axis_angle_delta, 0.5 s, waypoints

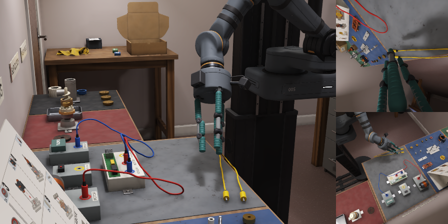R 438 -391 104, 63 -19 -75, -78 -13 -62, 36. Base. Camera 1368 -727 487, -93 22 -29, 23 97 -1

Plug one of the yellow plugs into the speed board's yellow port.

position: 2.3 2.7 -4.6; rotation: 0.41 -0.70 -0.58 23.9; gripper: 3.5
